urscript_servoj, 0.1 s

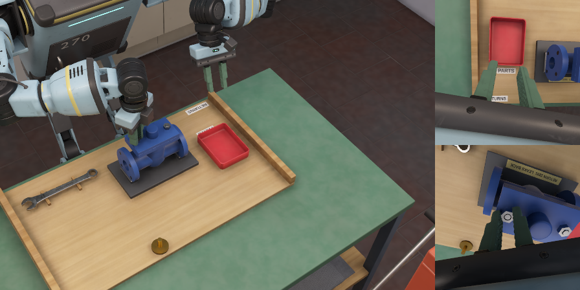R joints 123 22 -82 88 -86 100 -145, 531 -85 163, 0 0 -100, -52 85 0, 16. L joints 114 41 -63 115 -104 102 58, 519 174 209, 39 -6 -92, -17 -99 -1, 30. Torso joints 391. Base. Camera 1468 -558 1341, -52 41 -75, 57 82 5
servoj([2.1466, 0.3890, -1.4260, 1.5414, -1.4972, 1.7501, -2.5251]) # right
rq_move(217) # right
servoj([1.9835, 0.7138, -1.0994, 2.0061, -1.8140, 1.7877, 1.0148]) # left
rq_move(186) # left
set_torso([0.391])
set_base([0.000, 0.000, 0.0000])

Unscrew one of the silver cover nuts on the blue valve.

servoj([2.1487, 0.3889, -1.4285, 1.5471, -1.5026, 1.7499, -2.7126]) # right
rq_move(254) # right
